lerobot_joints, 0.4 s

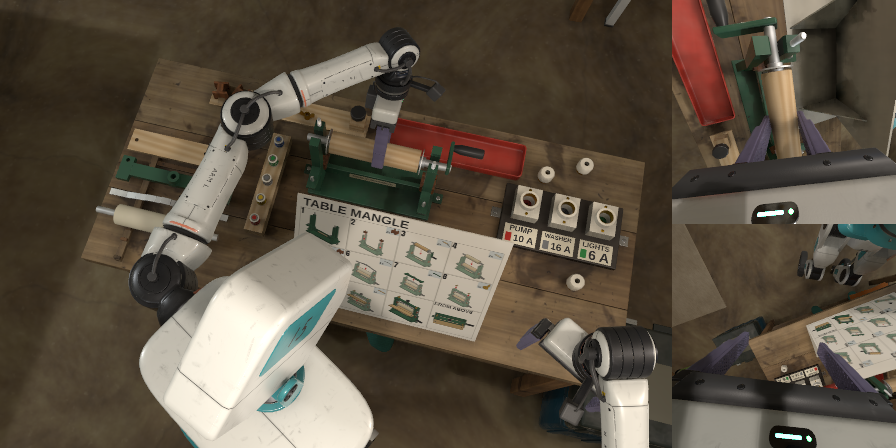R joints 128 60 -97 103 -65 110 -133, 394 -309 1150, 0 0 -100, 0 100 0, 128. L joints 94 24 -96 46 -68 103 -37, 544 210 966, -33 -18 -93, -80 -46 37, 48. Torso joints 368. Base. Camera 94 -146 2214, 21 24 -95, 70 -71 -3
{"right_j1.pos": 127.7, "right_j2.pos": 59.8, "right_j3.pos": -96.9, "right_j4.pos": 102.9, "right_j5.pos": -65.0, "right_j6.pos": 110.4, "right_j7.pos": -133.5, "right_grip.pos": 100, "left_j1.pos": 93.6, "left_j2.pos": 23.9, "left_j3.pos": -95.7, "left_j4.pos": 45.7, "left_j5.pos": -67.5, "left_j6.pos": 103.0, "left_j7.pos": -36.6, "left_grip.pos": 37, "t1.pos": 367.8, "forward.pos": 0.0, "left.pos": 0.0, "turn_left.pos": 0.0}

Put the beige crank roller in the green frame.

{"right_j1.pos": 127.7, "right_j2.pos": 60.0, "right_j3.pos": -96.9, "right_j4.pos": 103.1, "right_j5.pos": -65.0, "right_j6.pos": 110.4, "right_j7.pos": -133.4, "right_grip.pos": 100, "left_j1.pos": 87.5, "left_j2.pos": 23.2, "left_j3.pos": -96.5, "left_j4.pos": 44.3, "left_j5.pos": -69.5, "left_j6.pos": 97.3, "left_j7.pos": -39.2, "left_grip.pos": 29, "t1.pos": 368.2, "forward.pos": 0.0, "left.pos": -0.1, "turn_left.pos": 0.0}
